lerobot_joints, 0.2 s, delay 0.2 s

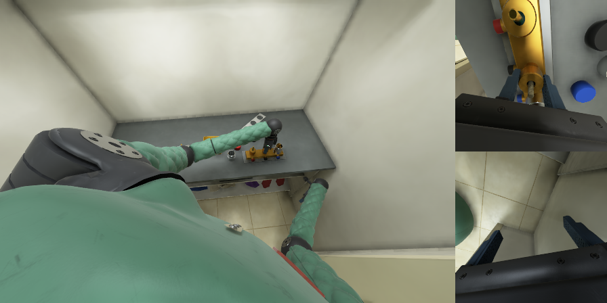R joints 17 -8 14 57 -12 -72 -80, 732 -233 576, 0 0 -100, 95 -30 0, 110. L joints 27 25 -41 94 36 -98 147, 728 154 873, -1 0 -100, 95 31 -1, 39. Torso joints 930. Base. Head 34 55. Camera 123 42 1677, 46 32 -83, 56 -83 0
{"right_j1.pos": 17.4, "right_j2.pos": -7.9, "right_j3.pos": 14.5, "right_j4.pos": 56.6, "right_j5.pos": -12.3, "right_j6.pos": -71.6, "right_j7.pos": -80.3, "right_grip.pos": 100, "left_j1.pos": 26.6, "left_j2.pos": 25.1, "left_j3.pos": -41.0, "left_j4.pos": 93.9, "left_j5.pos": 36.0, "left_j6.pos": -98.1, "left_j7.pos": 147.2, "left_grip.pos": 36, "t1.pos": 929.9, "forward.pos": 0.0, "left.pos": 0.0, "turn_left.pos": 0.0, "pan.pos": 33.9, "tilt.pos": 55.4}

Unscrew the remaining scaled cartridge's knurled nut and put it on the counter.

{"right_j1.pos": 17.3, "right_j2.pos": -8.0, "right_j3.pos": 14.5, "right_j4.pos": 56.8, "right_j5.pos": -12.2, "right_j6.pos": -71.7, "right_j7.pos": -80.4, "right_grip.pos": 100, "left_j1.pos": 29.3, "left_j2.pos": 27.2, "left_j3.pos": -42.6, "left_j4.pos": 97.5, "left_j5.pos": 39.4, "left_j6.pos": -100.8, "left_j7.pos": 140.4, "left_grip.pos": 0, "t1.pos": 930.0, "forward.pos": 0.0, "left.pos": 0.0, "turn_left.pos": 0.0, "pan.pos": 33.8, "tilt.pos": 55.4}
